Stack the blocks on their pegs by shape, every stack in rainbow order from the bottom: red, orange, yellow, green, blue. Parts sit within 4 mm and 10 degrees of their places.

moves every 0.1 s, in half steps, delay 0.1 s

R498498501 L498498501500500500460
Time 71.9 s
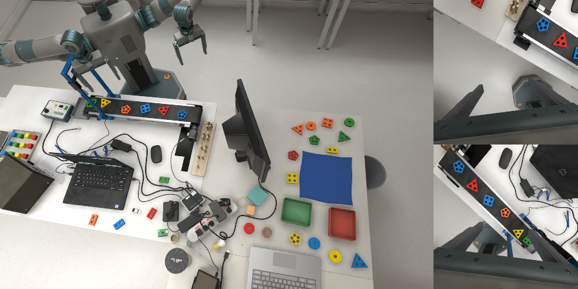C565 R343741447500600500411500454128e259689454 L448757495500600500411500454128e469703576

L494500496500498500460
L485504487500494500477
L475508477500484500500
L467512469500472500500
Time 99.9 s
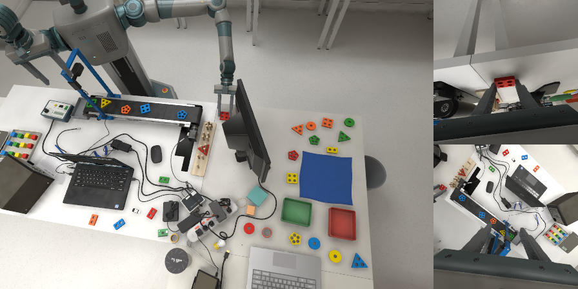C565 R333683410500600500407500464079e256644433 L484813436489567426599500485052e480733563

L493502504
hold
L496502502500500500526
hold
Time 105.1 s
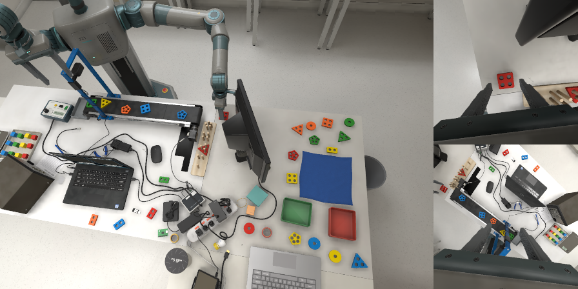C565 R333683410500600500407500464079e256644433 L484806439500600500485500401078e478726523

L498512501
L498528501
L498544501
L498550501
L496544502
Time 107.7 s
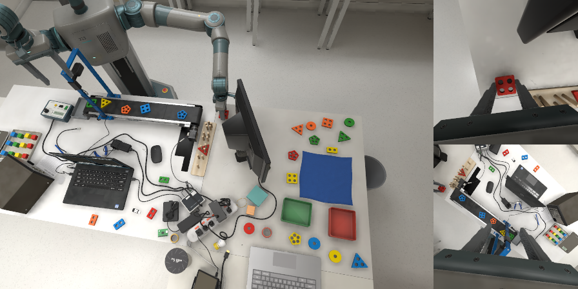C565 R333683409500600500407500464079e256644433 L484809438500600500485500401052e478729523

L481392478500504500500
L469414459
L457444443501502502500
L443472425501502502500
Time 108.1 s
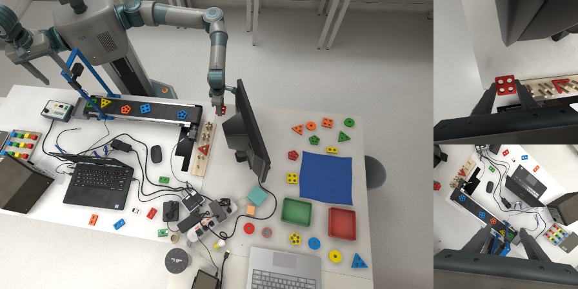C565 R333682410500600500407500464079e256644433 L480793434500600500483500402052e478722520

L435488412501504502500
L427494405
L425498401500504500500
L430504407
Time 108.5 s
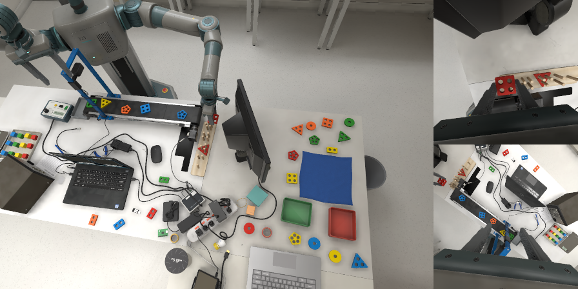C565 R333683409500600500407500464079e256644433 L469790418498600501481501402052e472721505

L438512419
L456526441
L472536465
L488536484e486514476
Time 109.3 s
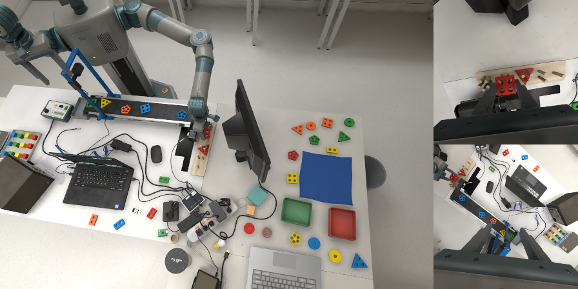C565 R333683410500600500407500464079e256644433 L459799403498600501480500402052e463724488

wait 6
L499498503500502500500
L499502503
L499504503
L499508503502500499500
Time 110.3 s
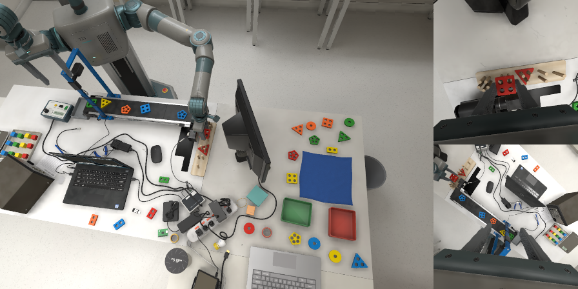C565 R333683410500600500407500464079e256644433 L459799403498600501479500402052e463724488

L499510503
L496512502
L498512501
L498510501
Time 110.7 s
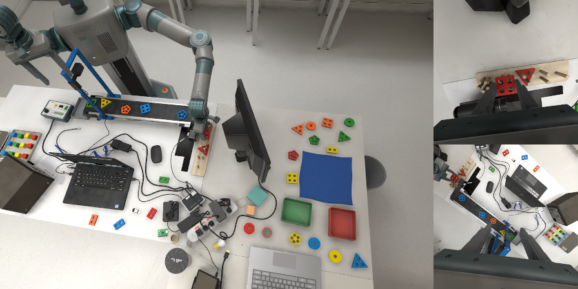C565 R333683410500600500407500464079e256644433 L459801403499600502479501402052e463725487

L499510503
L497512504
L497512504
L498512501
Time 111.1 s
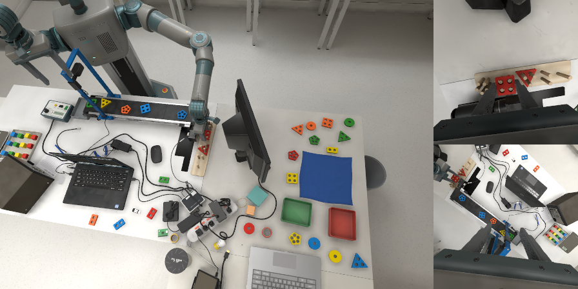C565 R333683410500600500407500464079e256644433 L459803403499600502479501402052e463726487

L498512501
L498512501
L498512501
L498510501
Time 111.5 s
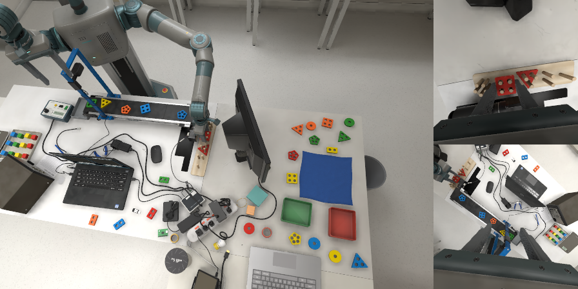C565 R333683410500600500407500464079e256644433 L459806403499600502479501402052e462728487

L498510501
L498510501
L499512503
L499512503
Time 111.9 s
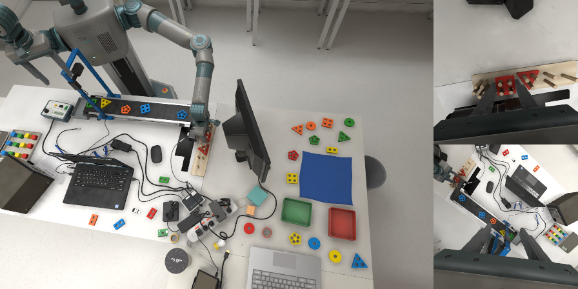C565 R333683410500600500407500464079e256644433 L459809403499600502479501402052e462729487

L497512504
L498512501
L498512501
L498510501
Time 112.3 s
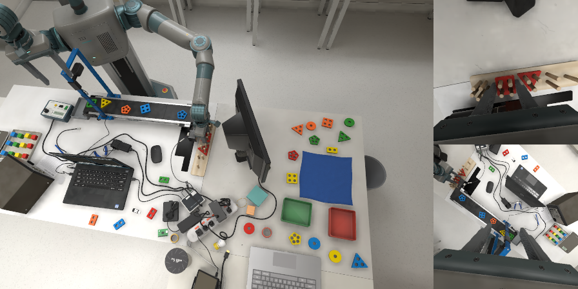C565 R333683410500600500407500464079e256644433 L459811403499600502479501402052e462730487

L498508501498500501510
L498504501498500501508
hold
hold
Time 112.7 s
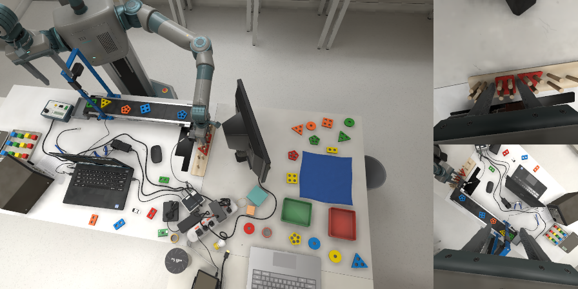C565 R333683410500600500407500464079e256644433 L459813403498600501479501402062e462731487

hold
hold
L496480502
L497460504
L498428501
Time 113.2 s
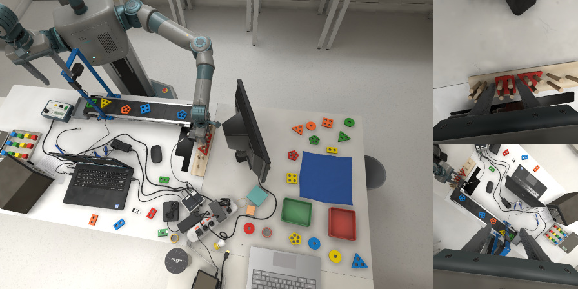C565 R333683410500600500407500464079e256644433 L459812403498600501479501402060e462731487

L500406504
L505398520
L513406540502498499500
L527432569
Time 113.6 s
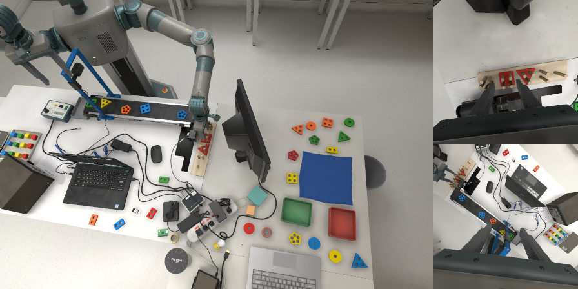C565 R333683410500600500407500464079e256644433 L460797405498600501479500402060e464724489

L539458594500496500520
L548480612500496500500
L551492618500496500500
L551496618500496500500e542496609
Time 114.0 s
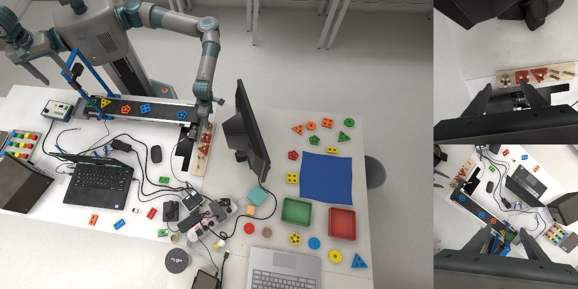C565 R333683410500600500407500464079e256644433 L467790421499600501482500402080e472720503

L548496617500496500500
L548496617500496500500
L549496619502496499500
L549496619502496499500
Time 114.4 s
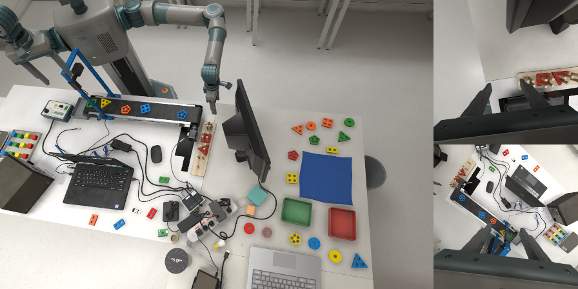C565 R333683410500600500407500464079e256644433 L476790441500600500484500401080e479720524

L548496617502496499500
L546496611500496500500
L544498603
L537498589500498500500
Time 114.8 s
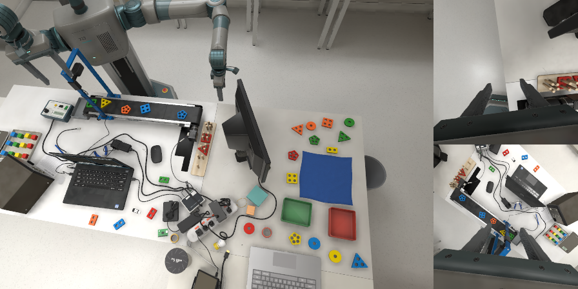C565 R333683410500600500407500464079e256644433 L484789462500600500486500401080e481721545

L528498571
L518496551
L512496534
hold
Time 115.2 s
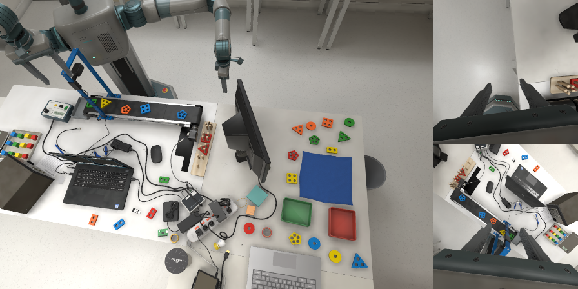C565 R333683410500600500407500464079e256644433 L489789473500600499487499401080e481722558

hold
L499498503
hold
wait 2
B500503499
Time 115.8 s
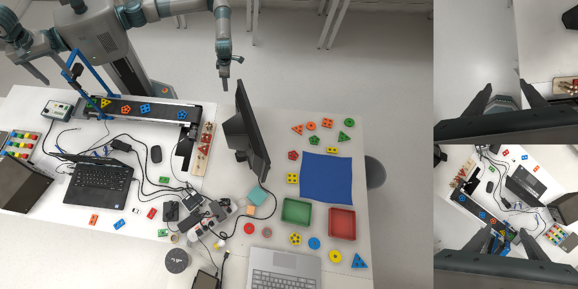C565 R333683410500600500407500464079e256644433 L490789475500600500487500401080e480722560

B499507497
B499511495
B499514494
B498517493
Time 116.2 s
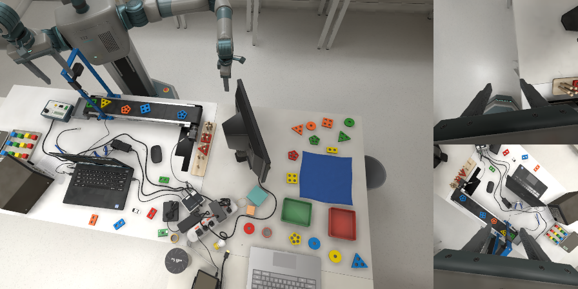C565 R335683411500600500406500465079e258644435 L492789475500600500486500401080e483722560

B498520491
B498524490
B498527488
B497530487
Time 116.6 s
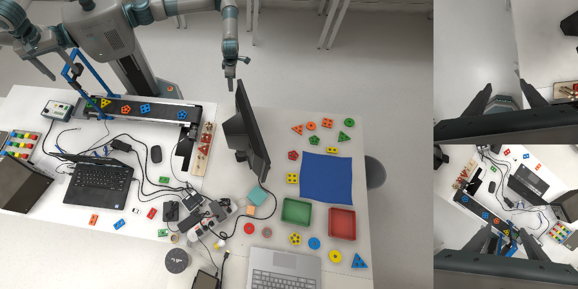C565 R339683414500600500405500468079e263644440 L499789474500600500483500401080e491722559

B497533485
B496537484
B496540483
B496543482
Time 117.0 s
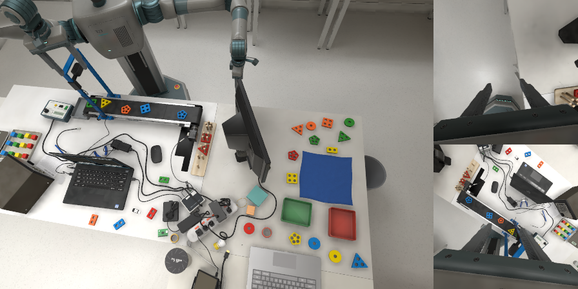C565 R347683420500600500404500472079e271644448 L509789472500600500479500402080e504722557

B497545480
B496548479
B496551478
B495553477
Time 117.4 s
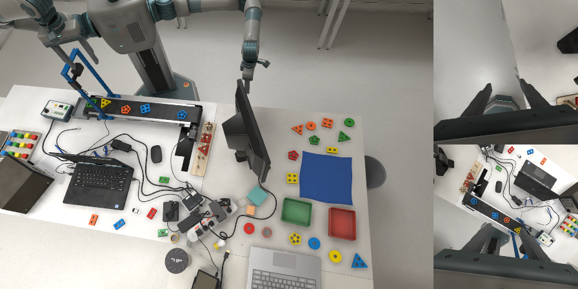C565 R357683426500600500402500478079e284644459 L522789468500600500473500404080e522722554

B495555476
B495558475
B496561474
B495562473
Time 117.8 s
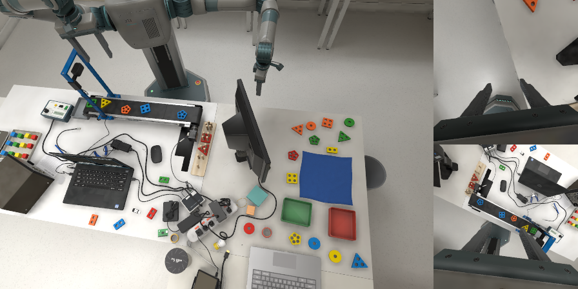C565 R371682434500600500401500485079e299644471 L538789463500600500466500406080e544722549

B495564472
B495566472
B495568471
B495569470
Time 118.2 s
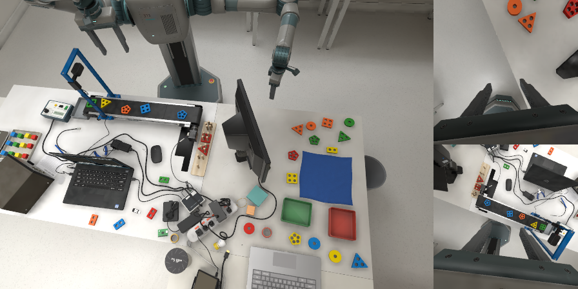C565 R387683440500600500400500494079e319644484 L556789456500600500458500409080e569722541

B495570469
B494571469
B494572469
B495573469
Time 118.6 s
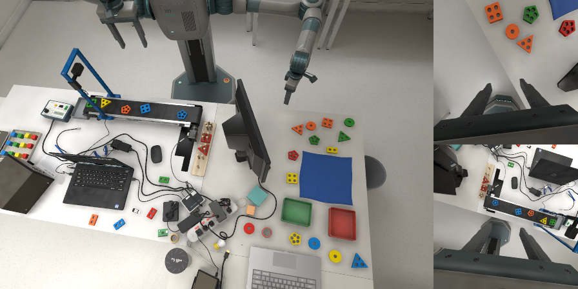C565 R405683446500600500400500503079e341644496 L575789446500600500450500414080e596722530

B495573468
B494574468
B494575468
B495575468
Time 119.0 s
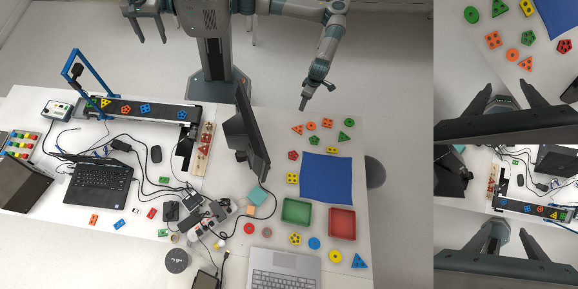C565 R425683451500600500401500512079e365644506 L594789434500600500442500419080e622722516

B495574467
B494574467
B494574468
B495574469
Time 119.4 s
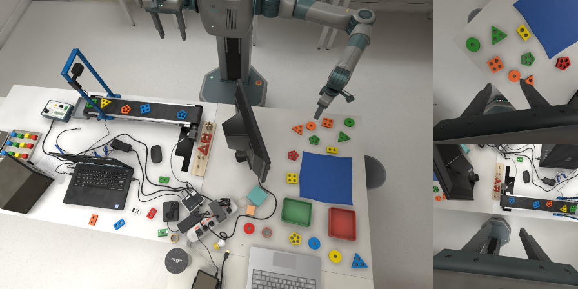C565 R444683453500600500402500522079e391644514 L611789420500600500434500425080e647722499

B495573469
B494572468
B494571469
B495570470
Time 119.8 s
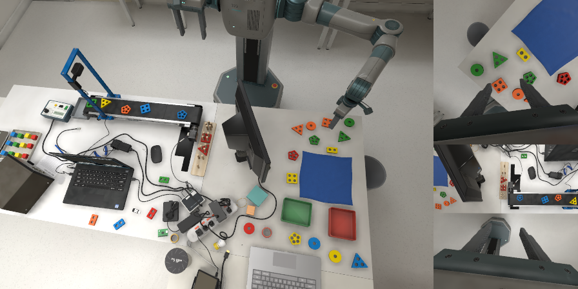C565 R464683454500600500405500531079e416644520 L627789405500600500427500431080e671722480

B495569470
B495567471
B495566472
B495564472
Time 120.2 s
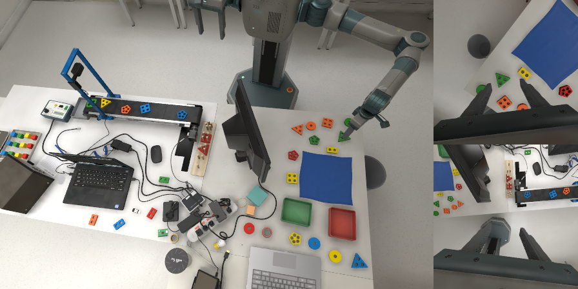C565 R483683453500600500408500539079e441644523 L641789390500600500421500438080e691722460

B495562473
B495560474
B495558475
B496555476
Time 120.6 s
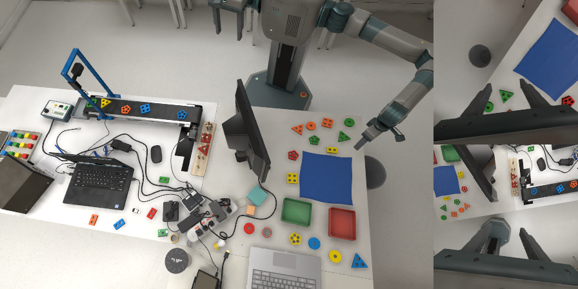C565 R499683450500600500412500547079e464644523 L652789375500600500417500445080e708722441

B496553477
B496551478
B496548479
B496545480
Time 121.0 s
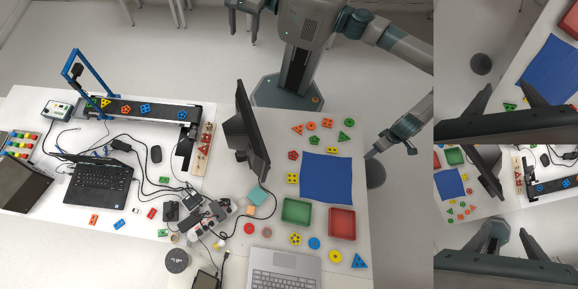C565 R513683447500600500415500553079e483644522 L660789362500600500413500450080e720722423

B496542482
B496539483
B497536484
B497534485
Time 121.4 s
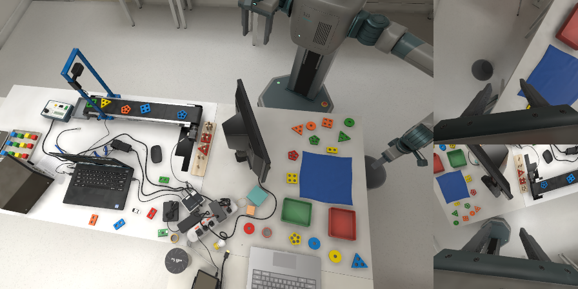C565 R524683444500600500418500557079e498644521 L666789351500600500411500455080e730722408

B497531487
B497527489
B498523490
B498520491
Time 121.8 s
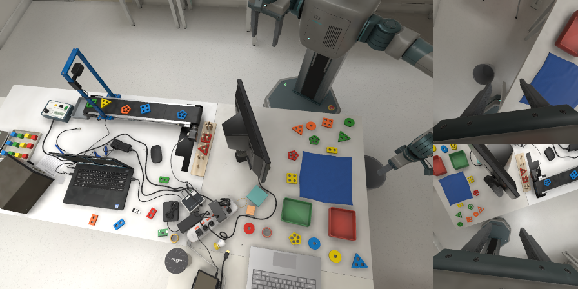C565 R532683441500600500420500560079e510644519 L670789343500600500409500459080e736722397

B499517492
B499513494
B499510496
B499506498
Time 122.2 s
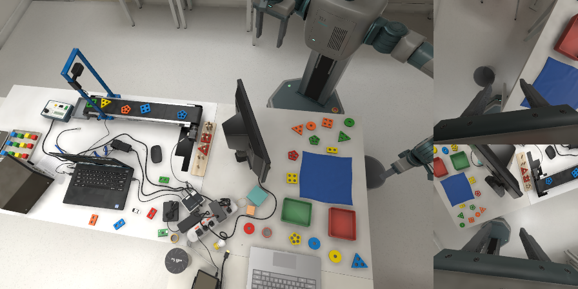C565 R535683440500600500422500562079e516644518 L672789338500600500408500461080e739722391

hold
hold
hold
hold
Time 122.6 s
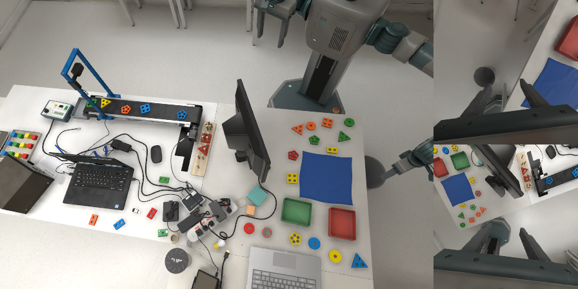C565 R536683440500600500422500562079e517644518 L672789338500600500408500461080e740722389

hold
R505514493500500500493
R512534483
R519562466
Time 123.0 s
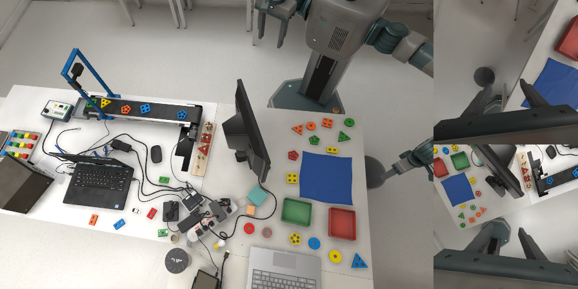C565 R536684439500600500422500562072e517644517 L672789338500600500408500461080e740722390

R527584451500498500500e496524455
R534600441e499528443
R538608437e502532437
R537610435e502538432
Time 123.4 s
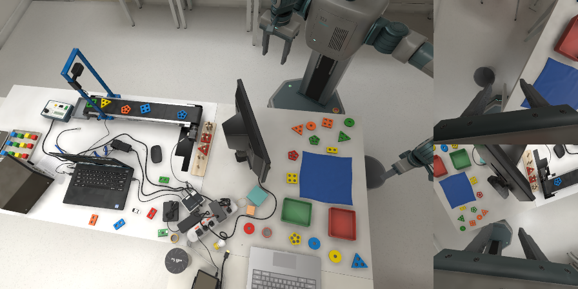C565 R541699430500600501421499562072e516648510 L672789338500600500408500461080e740722390

R539612434497498499500e505542428
R537612435e508546425
R539612434e511548423
R538610432498498501500e515552421
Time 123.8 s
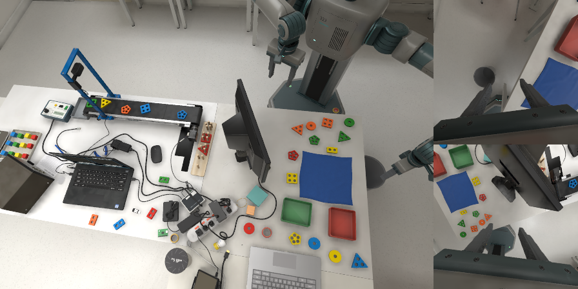C565 R548719418500600501421499561072e517654499 L672789338500600500408500461080e740722390

R538610432497496499500e519554420
R537612435e522558418
R537612435e526560421
R537612435498498501500
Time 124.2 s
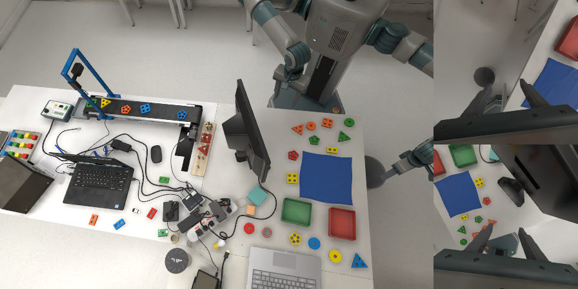C565 R555739406500600501420500560072e521663485 L672789338500600500408500461080e740722390

R539610434
R539610434498498501500
R538610432497498499500
R536612433e548580425
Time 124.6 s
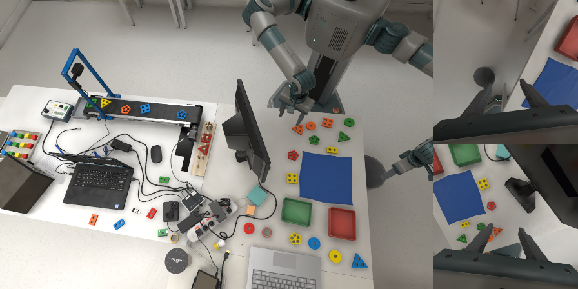C565 R562758393500600501419499559072e526675471 L672789338500600500408500461080e740722390

R537612435497498499500
R536614438498498501500
R535616443
R527616451498498501500
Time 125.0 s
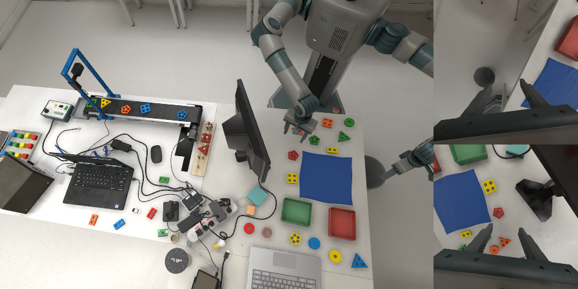C565 R569779382500600501418500558072e535689459 L672789338500600500408500461080e740722390

R521612461
R513598476
R509580487
R504556494
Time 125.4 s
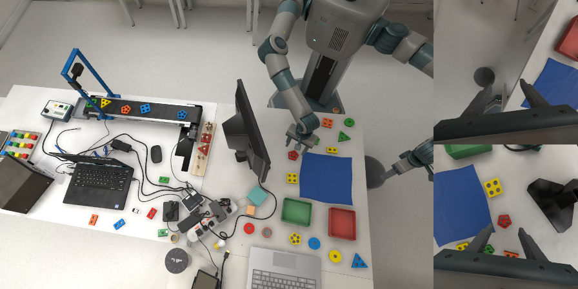C565 R572798375500600501418499557072e542705451 L672789338500600500408500461080e740722390

R502536499
R498518501
hold
hold
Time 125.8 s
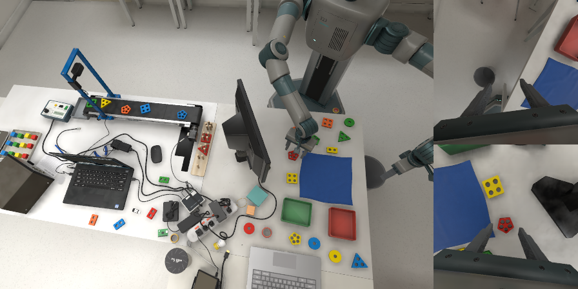C565 R573805374500600500418500557072e543711450 L672789338500600500408500461080e740722390

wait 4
R497496504
hold
hold
hold
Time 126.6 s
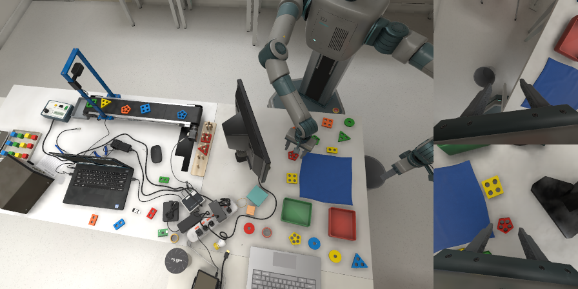C565 R572805374500600500418500557072e543711450 L672789338500600500408500461080e740722390

R499510503500504500500
R497524504500510500500e511516495
R497544504500512500500
R497552504500510500500
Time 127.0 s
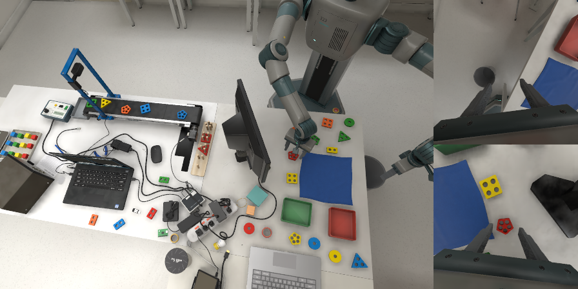C565 R572807374500600500420500560072e543712450 L672789338500600500408500461080e740722390

R499548503
R499534503
R501518502e504526498
Re499518498
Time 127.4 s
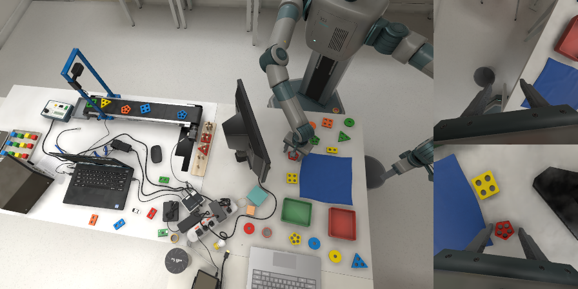C565 R572815374500600501422499563072e544717449 L672789338500600500408500461080e740722390

hold
R499500503500500500460
R499500503500500500460
R497500504500500500460
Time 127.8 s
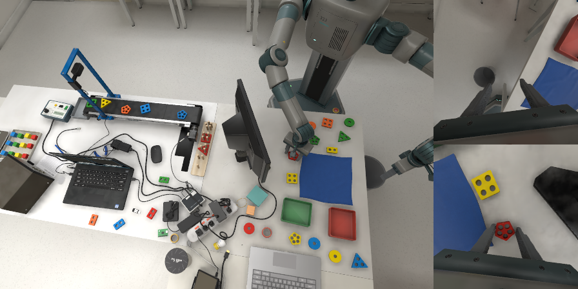C565 R572816374500600500422500563052e544718449 L672789338500600500408500461080e740722390

R499500503500500500490
R499500503500500500490
R500500504500500500490
hold
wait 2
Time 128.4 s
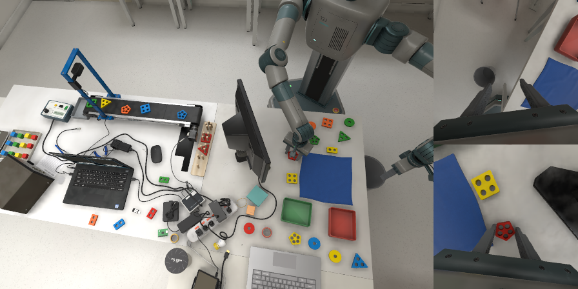C565 R572816374500600500422500563052e544718449 L672789338500600500408500461080e740722390

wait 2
R498482505
R496464511
R492434524
R485414543
R477400562
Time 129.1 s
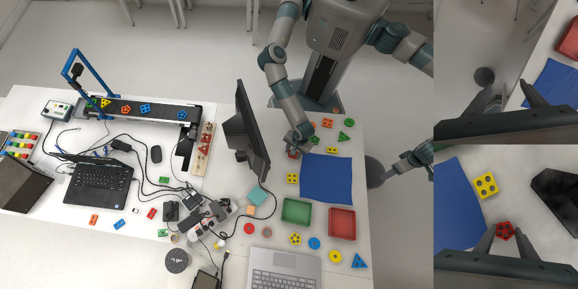C565 R571811376500600500422500563052e541714451 L672789338500600500408500461080e740722390

R470398579
R462406594502502499500
R453418605502506499500e426416572
R449434614502510499500e426422581
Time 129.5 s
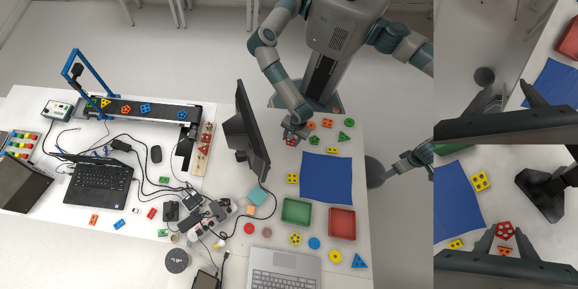C565 R567794388500600499422500563052e529698460 L672789338500600500408500461080e740722390

R445448620504514498500e428432584
R443464626504516498500
R440476627504516498500
R437486626502518499500
